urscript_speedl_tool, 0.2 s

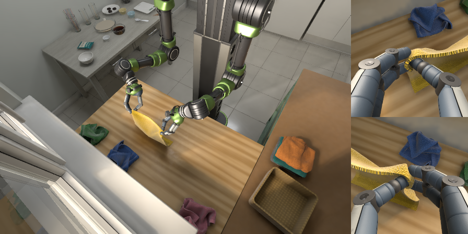R -292 817 557, -16 64 -75, -99 -10 12, 0, tips 0 -6 142, 12 6 144, -12 6 144. L -116 822 427, -65 65 -40, -45 10 89, 0, tips 0 7 146, 12 -6 148, -12 -4 148. Base. Camera 1833, -6 85 53, 100 7 0

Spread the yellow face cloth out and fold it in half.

speedl(in_tool([-0.007, 0.021, 0.067, 0.06, -0.11, 0.01]), a=5) # right
rq_move(255) # right
set_thumb([0.000, 0.000, 0.000]) # right
set_index([0.000, 0.000, 0.000]) # right
set_middle([0.000, 0.000, 0.000]) # right
speedl(in_tool([-0.005, -0.020, 0.065, -0.05, -0.06, 0.01]), a=5) # left
rq_move(255) # left
set_thumb([0.000, 0.000, 0.000]) # left
set_index([0.000, 0.000, 0.000]) # left
set_middle([0.000, 0.000, 0.000]) # left
set_base([0.000, 0.000, 0.00])
